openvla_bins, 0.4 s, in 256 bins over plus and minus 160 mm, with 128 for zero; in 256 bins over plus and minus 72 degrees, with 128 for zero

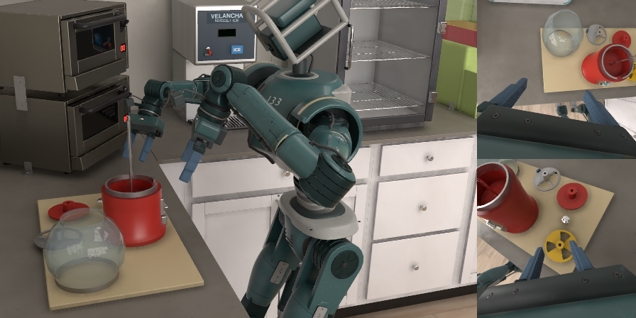R -303 -10 1821, -29 94 -20, -87 -17 46, 50. L -113 15 1354, -44 85 28, -6 -34 94, 110. Base. Camera 1672, 2 -94 -34

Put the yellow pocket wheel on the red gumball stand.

121 170 133 123 109 126 116 128 128 128 128 128 128 255 128 128 128
